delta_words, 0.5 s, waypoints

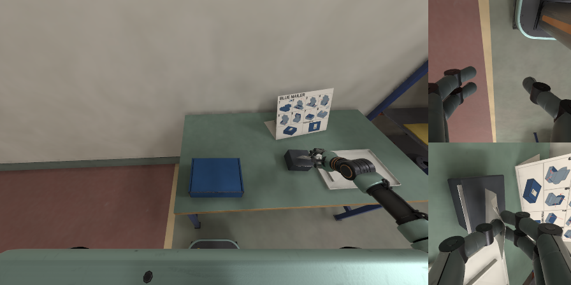R 511 625 403, 3 72 69, 4 -69 72, 0, tips 0 -4 143, 12 8 145, -12 7 146. L -288 894 -270, 0 97 -24, 100 0 0, 60, tips 0 39 145, 12 -38 147, -12 -38 147. Base. Head 0 52. Camera 1596, 0 78 62, 100 0 0

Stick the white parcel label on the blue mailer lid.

R left 14 up 16 near 1 tipaway 0t500508497i500490495m500490495 L right 0t500500500i500500500m500500500 B500500500 E499500
